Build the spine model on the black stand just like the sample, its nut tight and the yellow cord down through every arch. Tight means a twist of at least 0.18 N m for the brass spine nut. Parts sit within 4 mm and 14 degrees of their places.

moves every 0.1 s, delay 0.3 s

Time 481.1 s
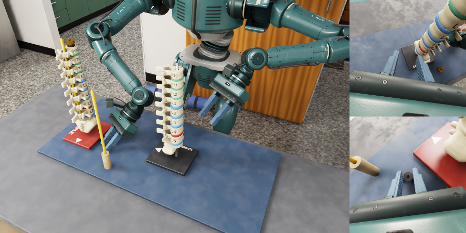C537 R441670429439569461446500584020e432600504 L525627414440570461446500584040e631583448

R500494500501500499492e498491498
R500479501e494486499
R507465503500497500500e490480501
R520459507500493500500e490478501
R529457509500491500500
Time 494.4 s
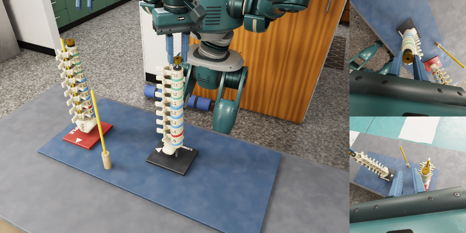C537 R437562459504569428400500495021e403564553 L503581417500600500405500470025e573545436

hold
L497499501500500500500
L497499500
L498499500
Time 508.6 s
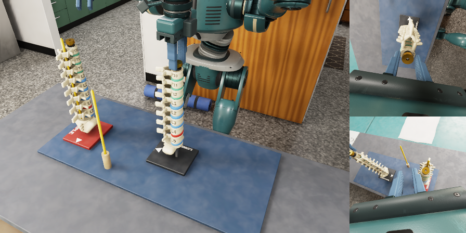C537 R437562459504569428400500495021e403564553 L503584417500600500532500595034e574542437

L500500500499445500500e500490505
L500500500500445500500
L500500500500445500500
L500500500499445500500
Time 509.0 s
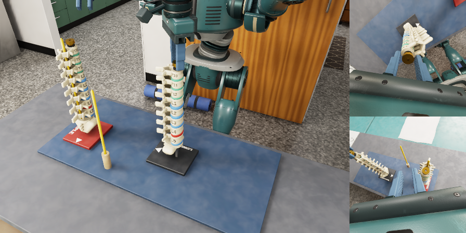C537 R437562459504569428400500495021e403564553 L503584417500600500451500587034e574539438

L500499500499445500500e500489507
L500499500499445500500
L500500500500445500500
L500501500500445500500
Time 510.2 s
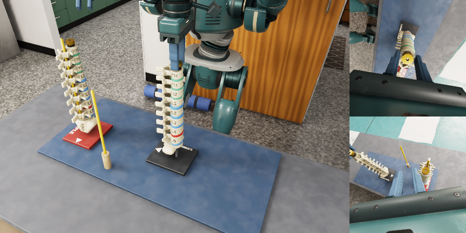C537 R437562459504569428400500495021e403564553 L503584417500600500483500401034e571527447

L500501500500501500482
hold
L500500500
hold
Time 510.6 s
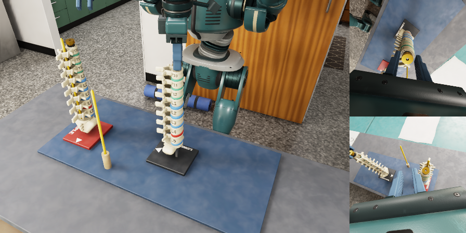C537 R437562459504569428400500495021e403564553 L503584417500600500494500400033e571526447

hold
hold
L500500499500512500500
L500500499500534500500
L500500500500550500500
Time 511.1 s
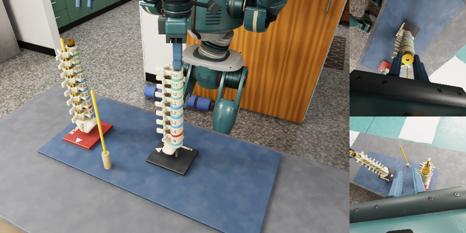C537 R437562459504569428400500495021e403564553 L503584417500600500493500400025e571526447

L500500500501554500500
L500500500501555500500e503508494
L500500500501555500500
L500500500501555500500
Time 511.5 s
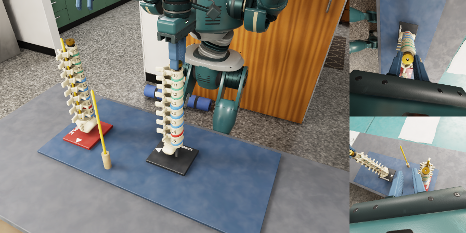C537 R437562459504569428400500495021e403564553 L503584417500600500435500424025e573530444

L500500500501555500500
L500500500501555500500
L500500500500555500500
L501500500500555500500
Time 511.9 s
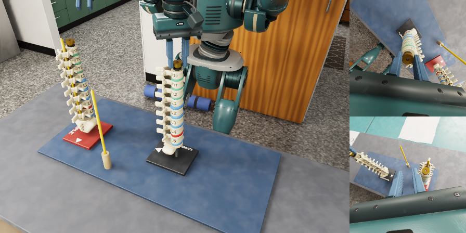C537 R437562459504569428400500495021e403564554 L503584417500600500400500497025e574534441

L501500500500556500500e501506497
L501500500501556500500
L501500500501555500500
L501500500500555500500
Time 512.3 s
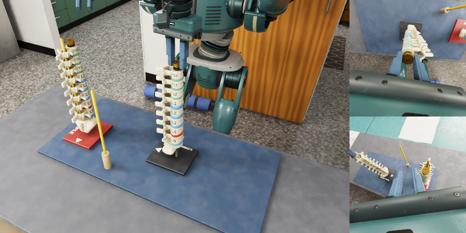C537 R437562459504569428400500495021e403564554 L503584417500600500424500564025e574538439

L501500500500555500500
L501500500500555500500
L501500500500555499500e500504498
L501500500501555499500
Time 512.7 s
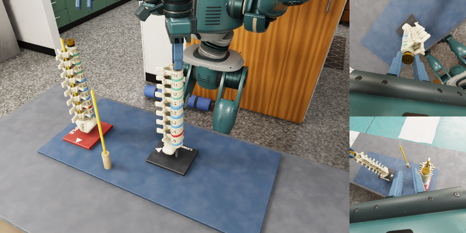C537 R437562459504569428400500495021e403564553 L503584417500600500496500600025e574541437

L501500499501555500500
L501500499501555500500
L500500499500555500500
L500500499500555500500
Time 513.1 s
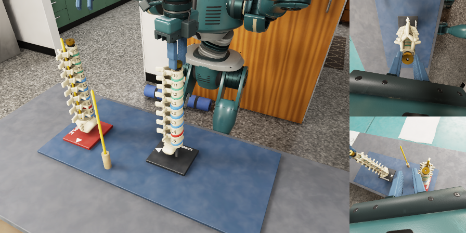C537 R437562459504569428400500495021e403564553 L503584417500600500578500562025e574545435

L500500499500555500500
L500500499500555500500e499502499
L500500499500555500500
L500500499500555500500
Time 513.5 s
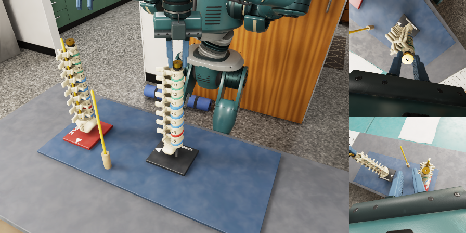C537 R437562459504569428400500495021e403564553 L503584417500600500600500495025e574547434

L500500499500556500500
L499500499500543500500
L499500500500521500500
hold
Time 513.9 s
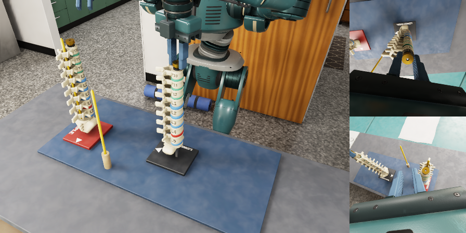C537 R437562459504569428400500495021e403564554 L503584417500600500563500423025e573549434

hold
hold
hold
hold
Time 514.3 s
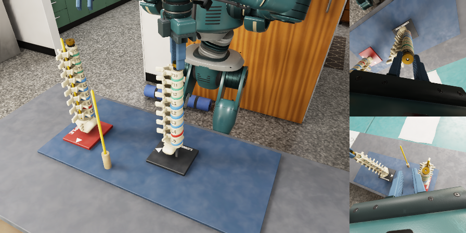C537 R437562459504569428400500495021e403564554 L503584417500600500538500408025e573551433

L499500500500500500510
L499500500500500500508
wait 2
L501500500500496500500
L501500500500477500500
L500500500500456500500
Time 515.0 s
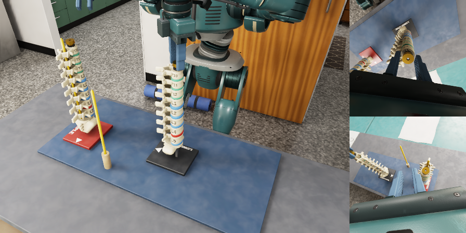C537 R437562459504569428400500495021e403564554 L503584417500600500538500408033e573551433

L500500500499446500500e502492503
L500499500499445500500
L500499500500445500500
L500500500500445500500
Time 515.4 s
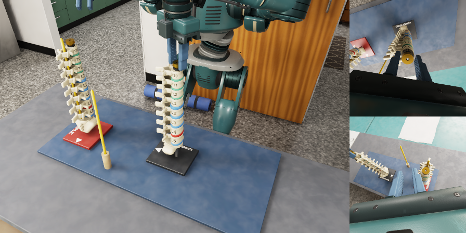C537 R437562459504569428400500495021e403564554 L503584417500600500567500426033e573550434

L500500499499445500500
L500500500499445500500e502492503
L500500500500445501500
L500500500500445501500
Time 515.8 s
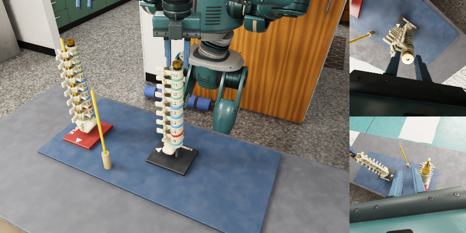C537 R437562459504569428400500495021e403564553 L503584417500600500600500499033e573547435

L500500500500444500500
L500500500499445500500
L500500500499445500500e501491504
L501500500500445500500
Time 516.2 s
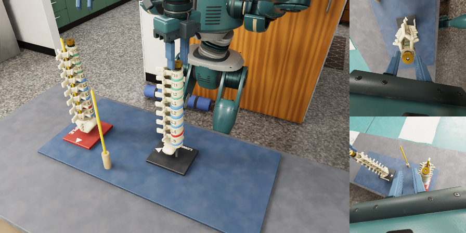C537 R437562459504569428400500495021e403564553 L503584417500600500560500580033e574544436

L500499500500445500500
L500500500500445500500
L500500500499445500500e500490505
L500500500499445500500
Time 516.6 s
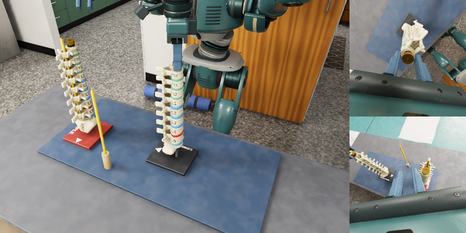C537 R437562459504569428400500495021e403564553 L503584417500600500491500600033e574541437

L500500500500445500500
L500500500500445500500
L500500500499445500500e499489507
L500500500499445500500
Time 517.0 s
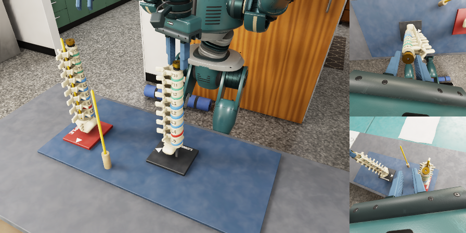C537 R437562459504569428400500495021e403564554 L503584417500600500415500552033e574537439

L500500500500445500500
L500500500500445500500
L500500500499445500500e498488508
L500500500499445500500
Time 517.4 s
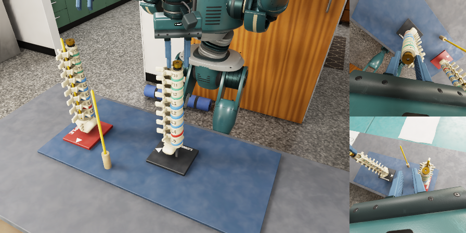C537 R437562459504569428400500495021e403564553 L503584417500600500404500472033e573533442

L500499500500445500500
L500500500500448500500
L500500500500468500500
L500500500500489500500
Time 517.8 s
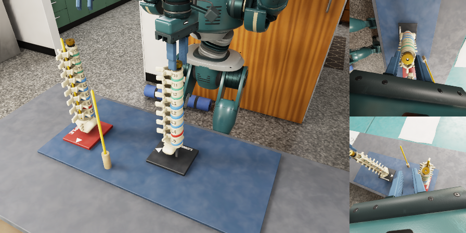C537 R437562459504569428400500495021e403564554 L503584417500600500456500410033e572528445

hold
L500500500500500500482
hold
hold
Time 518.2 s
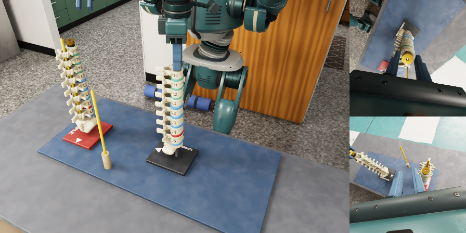C537 R437562459504569428400500495021e403564554 L503584417500600500494500400033e571527446

hold
L500500499500504500500
L500500499500523500500
L500501499500544500500
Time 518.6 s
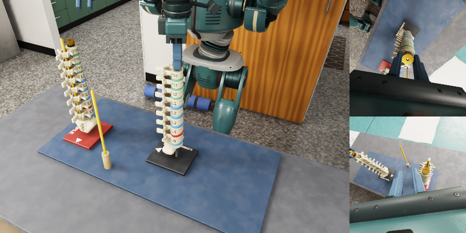C537 R437562459504569428400500495021e403564554 L503584417500600500494500400025e572527446

L500501500500553500500
L500501500501555500500e503508494
L500501500501555500500
L500501500500555500500
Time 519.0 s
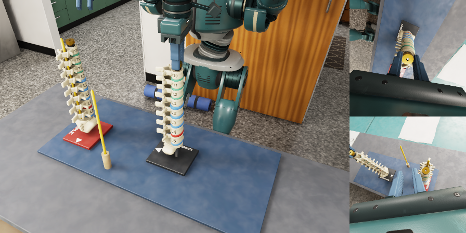C537 R437562459504569428400500495021e403564554 L503584417500600500460500408024e572529445

L500501500500555500500
L500500500501555500500
L500500500501555500500
L500500500501555500500
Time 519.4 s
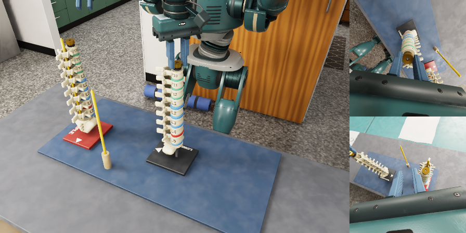C537 R437562459504569428400500495021e403564554 L503584417500600500406500467024e573533442

L500500500500555500500e501507497
L501500500500555500500
L501500500500555500500
L501500500501555500500
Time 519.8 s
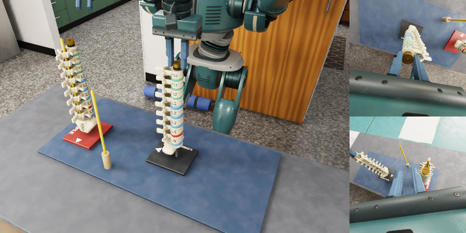C537 R437562459504569428400500495021e403564554 L503584417500600500417500556024e574538439

L501500500501555500500
L500500500500555500500e500505497
L500500500500556500500
L500500500500555500500
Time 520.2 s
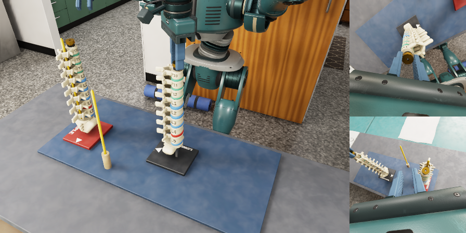C537 R437562459504569428400500495021e403564553 L503584417500600500485500599024e574542437

L500500500500555500500
L500500500501556500500
L500500500501556500500
L500500500500555499500e498504499
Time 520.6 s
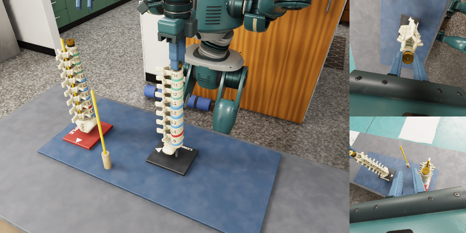C537 R437562459504569428400500495021e403564554 L503584417500600500563501577024e574545435

L500500500500555500500
L500500500500555500500
L500500500500555499500
L500500500500555499500
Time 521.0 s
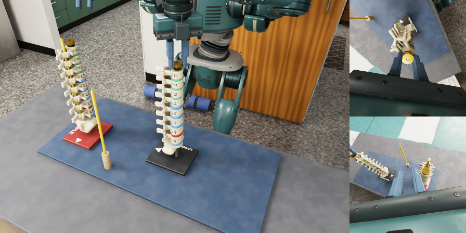C537 R437562459504569428400500495021e403564553 L503584417500600500600500505024e574548434

L500500500501555500500
L500500500501552500500e499503499
L500500500500533500500
hold
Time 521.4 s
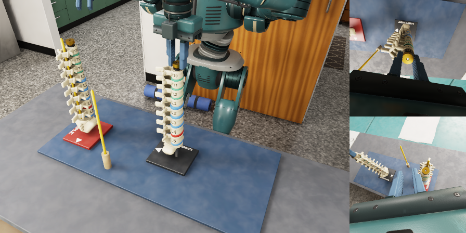C537 R437562459504569428400500495021e403564553 L503584417500600500571500430024e573551433

hold
L500500500500500500500
L500500500500500500510
hold
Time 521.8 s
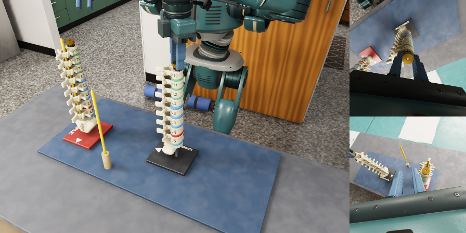C537 R437562459504569428400500495021e403564554 L503584417500600500539500408024e573551433

hold
hold
L500500500500496500500
L500500500500477500500
